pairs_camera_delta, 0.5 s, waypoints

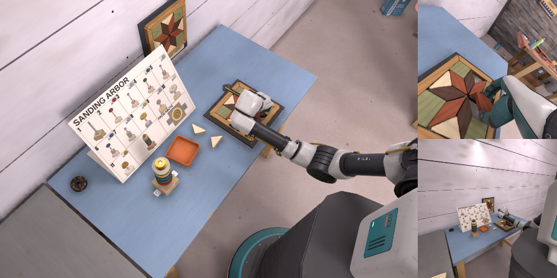R 179 -106 1196, -2 47 88, 61 -69 38, 32, tips 15 23 124, 23 69 125, 6 70 125, -10 41 59, -21 40 54. Base. Camera 1051, 3 -48 -88

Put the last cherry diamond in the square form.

position x=-7 y=+6 z=+2 rotation rx=+0.1 ry=-0.4 rz=+0.2 grip=-15 thumb thumb_x=+0 thumb_y=+4 thumb_z=-1 index index_x=+0 index_y=-2 index_z=+0 middle middle_x=+0 middle_y=-3 middle_z=-1 ring ring_x=+1 ring_y=+0 ring_z=+1 little little_x=+1 little_y=+0 little_z=+0
